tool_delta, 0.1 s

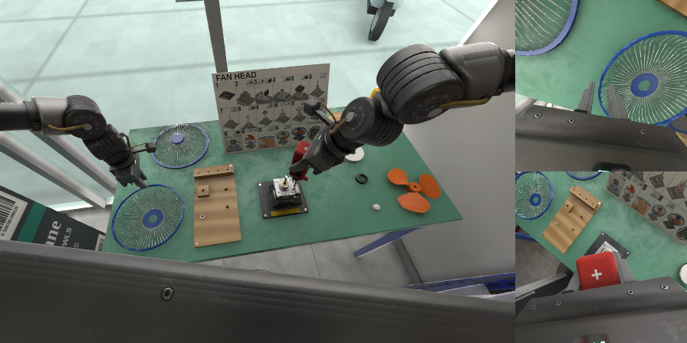R 105 439 307, -40 88 24, 52 0 86, 42. L -390 625 351, 0 100 0, 30 0 -95, 24. Camera 695, 0 85 53, 100 0 0

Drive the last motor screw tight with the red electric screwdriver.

R496499506500500500490 L500500500
